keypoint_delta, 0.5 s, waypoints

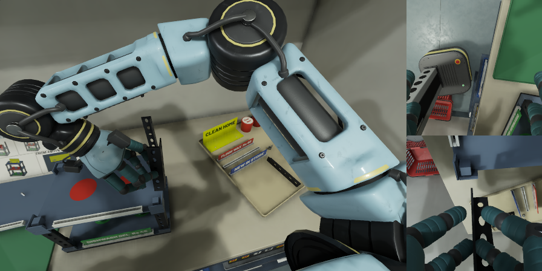R -119 341 231, 55 83 9, -12 -2 99, 14, tips 19 -15 131, 19 15 131, -19 7 128, -19 -7 128. L -489 382 -59, 8 100 3, -38 0 93, 112, tips 19 67 131, 19 -66 131, -19 -66 131, -19 66 131. Base. Head -32 44. Camera 1486, 0 70 72, 100 0 0

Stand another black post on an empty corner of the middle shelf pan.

R476525470514491507508490515t500500500i500500500m500488494r500511494 L501500501500499499499499499t500500500i500500500m500499500r500500500 B500500500
